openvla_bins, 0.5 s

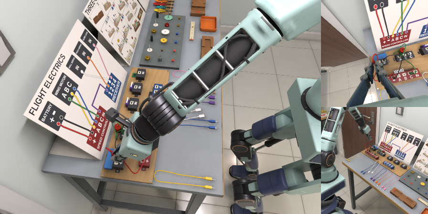R -124 139 666, -47 45 76, 15 -81 57, 8. Base. Camera 764, -1 -57 -82

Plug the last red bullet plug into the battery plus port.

122 144 172 131 116 133 0 128 128 128
